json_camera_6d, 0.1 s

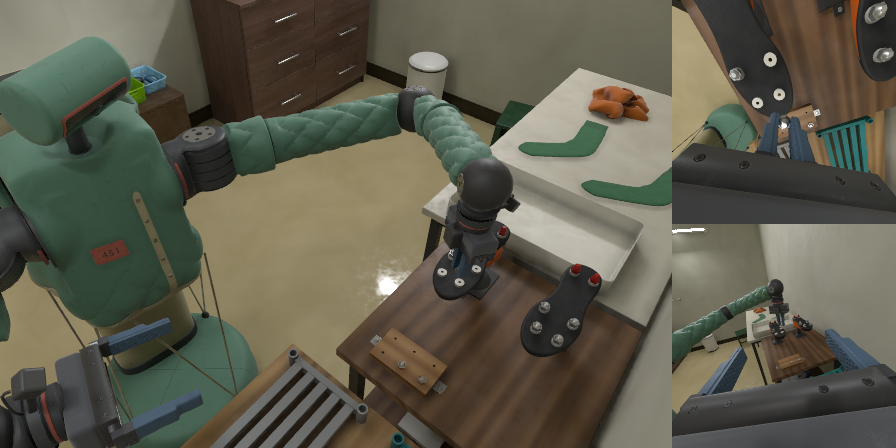R -195 167 574, 85 -31 43, 52 53 -66, 110. L 244 84 926, -1 72 69, 24 67 -70, 15. Camera 928, 1 -72 -70
{"right": {"position": [-0.195, 0.167, 0.574], "rotation": [0.024, -0.789, -0.613, 0.524, 0.532, -0.665], "gripper": 0.110}, "left": {"position": [0.244, 0.084, 0.926], "rotation": [0.970, -0.162, 0.183, 0.244, 0.675, -0.696], "gripper": 0.015}}

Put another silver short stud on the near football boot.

{"right": {"position": [-0.196, 0.167, 0.574], "rotation": [0.022, -0.790, -0.613, 0.524, 0.532, -0.666], "gripper": 0.110}, "left": {"position": [0.268, 0.070, 0.943], "rotation": [0.736, -0.470, 0.487, 0.677, 0.512, -0.529], "gripper": 0.006}}
